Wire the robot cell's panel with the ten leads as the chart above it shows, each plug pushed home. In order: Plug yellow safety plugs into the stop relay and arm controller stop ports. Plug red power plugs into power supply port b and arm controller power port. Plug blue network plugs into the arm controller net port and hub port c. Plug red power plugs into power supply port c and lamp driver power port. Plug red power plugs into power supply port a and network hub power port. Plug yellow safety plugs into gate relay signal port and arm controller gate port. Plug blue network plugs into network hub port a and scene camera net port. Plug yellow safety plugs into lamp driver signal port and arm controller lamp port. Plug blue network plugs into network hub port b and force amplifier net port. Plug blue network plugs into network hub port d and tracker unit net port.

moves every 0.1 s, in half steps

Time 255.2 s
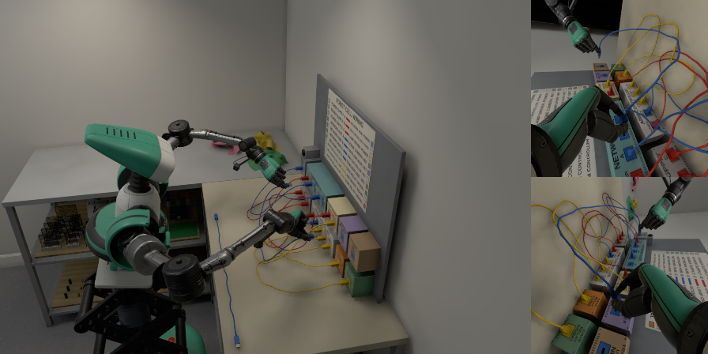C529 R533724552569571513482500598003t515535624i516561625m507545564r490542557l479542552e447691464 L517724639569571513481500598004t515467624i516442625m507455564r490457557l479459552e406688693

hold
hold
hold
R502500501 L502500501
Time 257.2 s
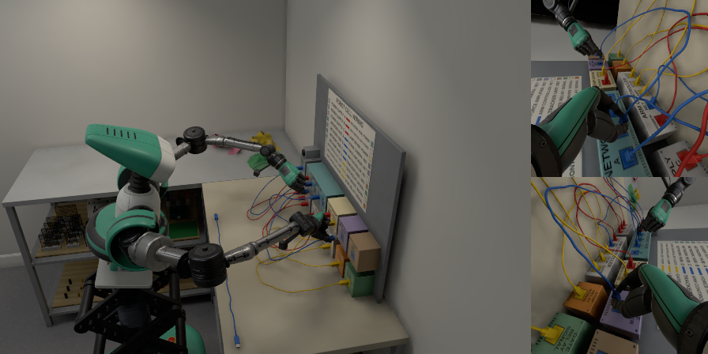C529 R553731559569572513481499598003t516535624i516561625m507545564r490542557l478542552e461693478 L538731639569571512481501598004t515467624i516442626m506455564r490457557l478459552e423693684

R520500498506500508500 L518498510494504506500
R518500502 L517500507
R514500502 L513500504
R511496504 L511498504
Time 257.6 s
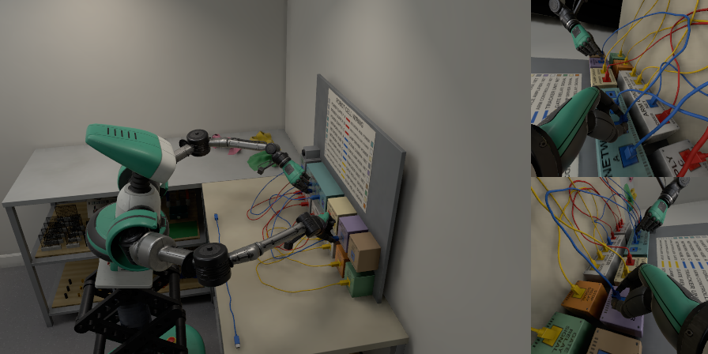C529 R557732560566573515481497598003t516535624i516561625m507545564r490542557l478542552e463694481 L541731640567573510483503598004t515467624i516442626m506455564r490457557l478459552e426695681

R508498501 L508498502
Rt499505499
R503500499t499506498i501493498
Rt499508498i501491498
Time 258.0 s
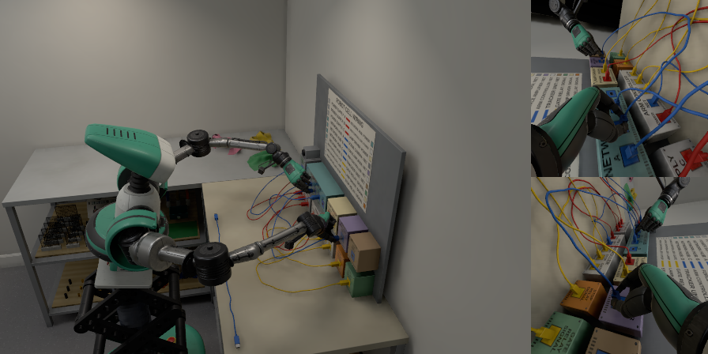C529 R557731560566573515481497598003t516535624i516561625m507545564r490542557l478542552e463694482 L542731640567573510483503598004t516467624i516442626m506455564r490457557l478459552e427695681

Rt499510497i501490497m500500499l501500499
R504500499t500517494i503482494m500500501l501500500 L504500501t500487496i502514495m500500501r500501501
R507502498t501527488i505472487 L506502502t501479493i504522491
R509502499t503532484i507467483m500500501 L507504504500498500500t501478492i504522490r500500499
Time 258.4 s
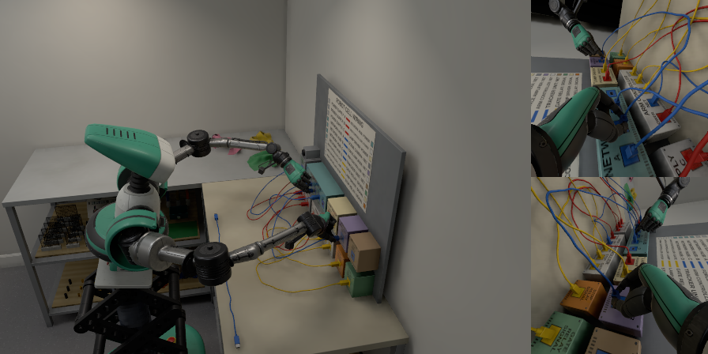C529 R557731560566573515481497598001t516537624i517560625m507545564r490542557l479542552e464695482 L542731640567573510483503598002t516466624i516442626m506455564r490458558l478459552e427695681

R511502499m500500499l500500499 L509502505t502475490i505525488m500500499
R513502500r500501499 L510502503t502472488i504529486l501500499
Ri507467482 Lt503469486i504531484
Rt501531485m500500499 Lt504466483i506534481m500500499
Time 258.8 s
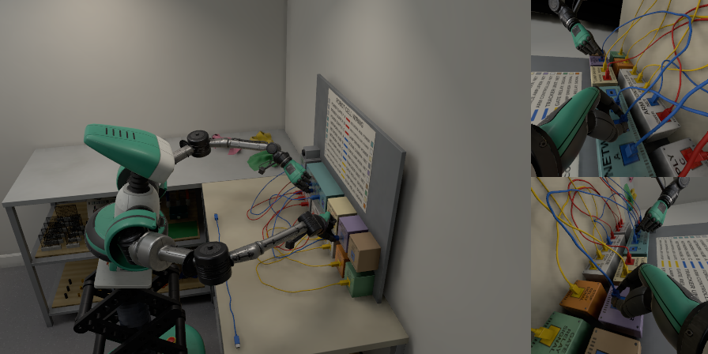C529 R558731560566573515481497598000t517538623i516561625m507545563r490543556l478542551e464695483 L542731641567573510482503598002t516466624i517443626m506455563r490457556l478459551e428695680

hold
Lr500499499
R507502498 Lt504467484
R501500498
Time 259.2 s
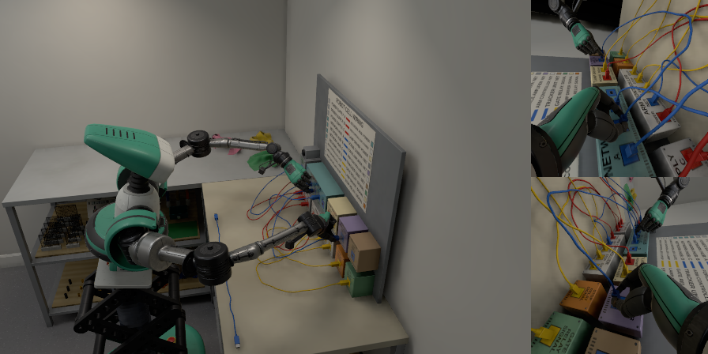C529 R557731560566573515481497598000t516537624i516560625m507545563r490543556l478542551e464695482 L543731641567573510482503598002t516465624i516442626m506455563r490457556l478459551e428695680

R492500498
R489500496
R484500497t502528487i506469485
R486500498t501521491i504477490m500501499r499500499
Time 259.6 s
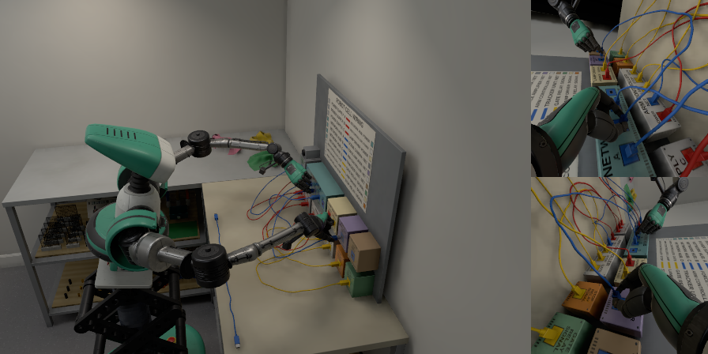C529 R555731559567573515481497598001t514537624i516560625m507545563r490543556l478542551e462694480 L543731641567573510482503598002t516466624i516442626m506455563r490457556l478459551e428695680

R490500499t501513495i503484494l500501499
hold
Rt507512496
R500500500t508514496i500485494m500499501l500499500
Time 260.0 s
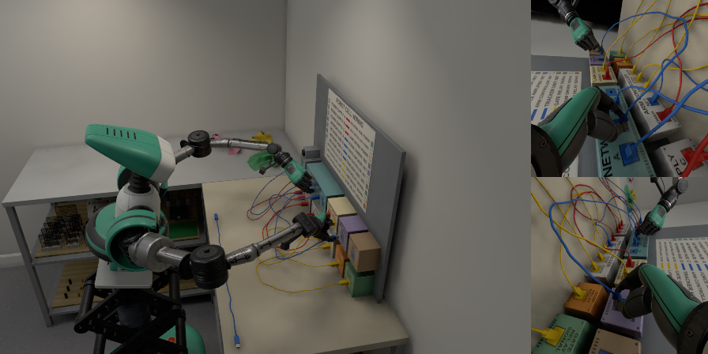C529 R554731559567573515482497598002t512536624i517560625m507546562r490543555l478543550e462694479 L543731641567573510482503598002t516466624i516442626m506455563r490457556l478459551e428695680

hold
hold
hold
hold
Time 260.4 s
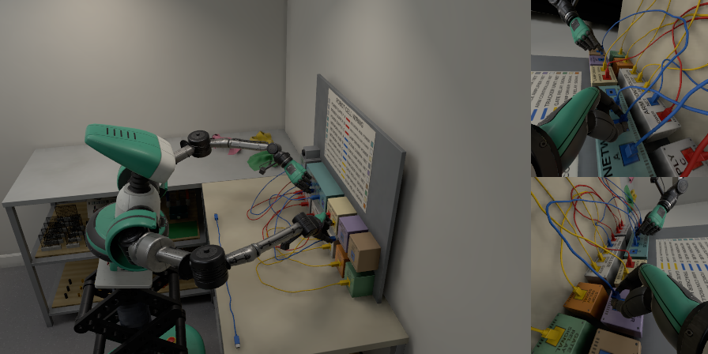C529 R554731559567573515481497598002t515535624i516560625m507545563r489543555l477542550e461694479 L543731641567573510482503598002t516466624i516442626m506455563r490457556l478459551e428695680

hold
hold
R506500502497500501500
R511498506496502501500
R513498506496502501500t502516494i502486495l501500501
